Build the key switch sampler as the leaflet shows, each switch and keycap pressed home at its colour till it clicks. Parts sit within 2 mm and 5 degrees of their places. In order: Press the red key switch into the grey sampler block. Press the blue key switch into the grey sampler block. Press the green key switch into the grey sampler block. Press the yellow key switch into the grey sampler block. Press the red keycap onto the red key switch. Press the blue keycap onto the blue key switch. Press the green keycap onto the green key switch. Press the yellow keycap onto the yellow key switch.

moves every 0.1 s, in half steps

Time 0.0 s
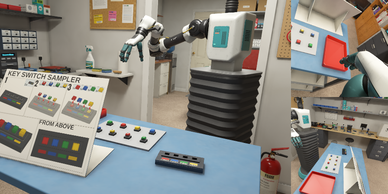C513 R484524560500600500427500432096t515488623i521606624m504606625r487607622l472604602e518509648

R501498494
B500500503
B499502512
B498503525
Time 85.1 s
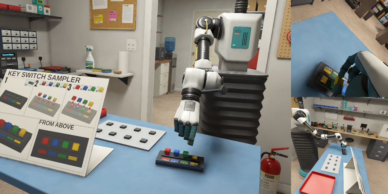C513 R540579420500600501474501404006t518532607i519560608m507545562r490543556l478542551e570539519

R521508477
R510510489499498502500
R505506498
R504502502
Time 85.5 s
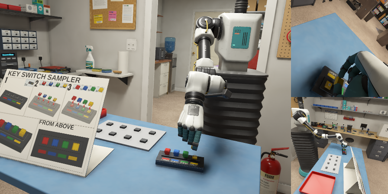C513 R542581417500600500475500403006t518532607i519560608m507545562r490543556l478542551e571537517

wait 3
R501496503
R501498503
R505506503
R508514502
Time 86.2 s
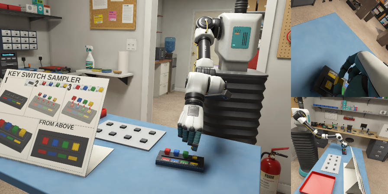C513 R542582417500600500475500403006t518532607i519560608m507545562r490543556l478542551e571538517

R508516502
R508516502
R505514503
R504510502
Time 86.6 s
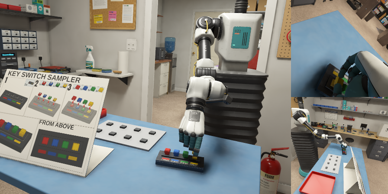C513 R543586417500600500475500403006t518532607i519560608m507545562r490543556l478542551e572538517

R502508501
R504506502
R504504502
R501504503
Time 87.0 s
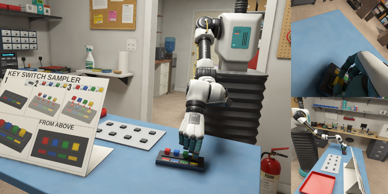C513 R543588417500600500475500403006t518532607i519560608m507545562r490543556l478542551e572538517

hold
hold
R502506501
R501510503
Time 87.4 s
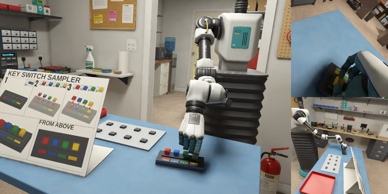C513 R543588417500600500475500403006t518532607i519560608m507545562r490543556l478542551e572538517

R501514503
R501518503
R502516501
hold
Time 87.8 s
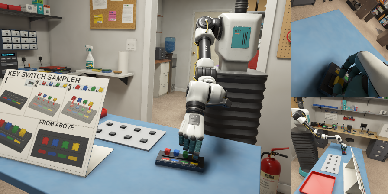C513 R543589417499600499475499403006t519531606i519560607m507545562r490543556l478542551e572538517

hold
R502510501t500504498i500495498
R502506501t500501500i500499500
R502502501t500498500i500502500
R501498503t500495501i500504500
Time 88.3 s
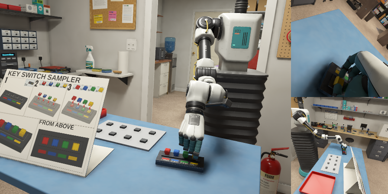C513 R543589417500600500475500403007t518531606i519561607m507545562r490543556l478542551e572538517

Rt499492501i499509500m500499503r500499502l500499501
R502494501t499493501m500499507r500496504l501497503
R504486502t499498499m500498507r500499505l500499504
R504478502i499501500m500499507r500499503l500499503
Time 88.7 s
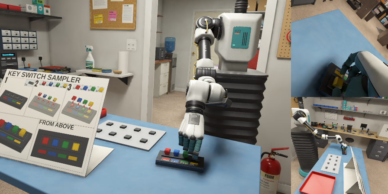C513 R543588417500600500475500403018t517524607i518569607m507543569r490541560l478540554e572538517

R501468503m499500505r500500506l501499506
R498458504m499501504
R495446504r500499505
R494438503r500500502
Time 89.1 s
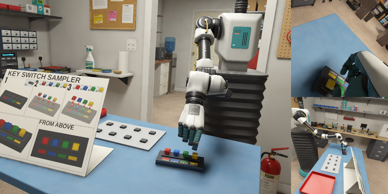C513 R542579418500600500475500403017t517525606i517569607m506544574r490540566l479539559e572538517

R491438504
R491446504
R494456503
R494464503
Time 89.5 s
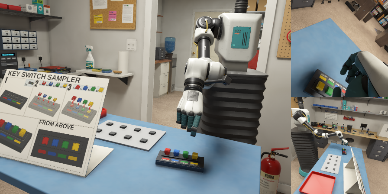C513 R540569418500600500475500403017t517525606i517569607m506544574r490540566l479539559e570537516

R496476503
R499484502
R501490503
hold
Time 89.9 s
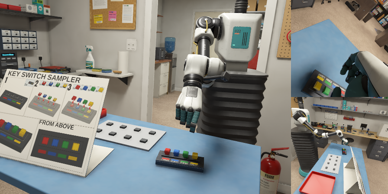C513 R540567418500600500475500403017t517525606i517569607m506544574r490540566l479539559e569536515

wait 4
R503496504
hold
hold
hold
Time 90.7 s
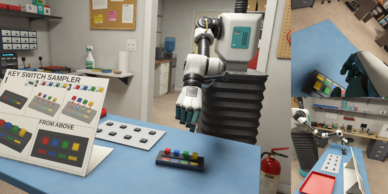C513 R540566419500600500475500403017t517525606i517569607m506544574r490540566l479539559e569536516

hold
hold
hold
R504496502
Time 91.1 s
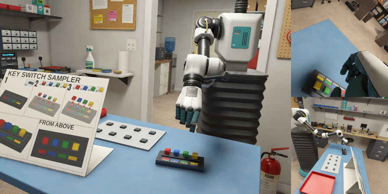C513 R540567419500600500475500403017t517525606i517569607m506544574r490540566l479539559e569536516

hold
hold
hold
hold
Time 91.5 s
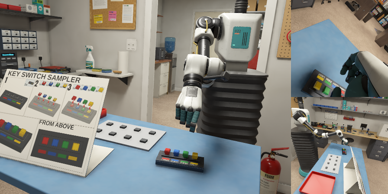C513 R540567419500600500475500403017t517525606i517569607m506544574r490540566l479539559e569536516

done
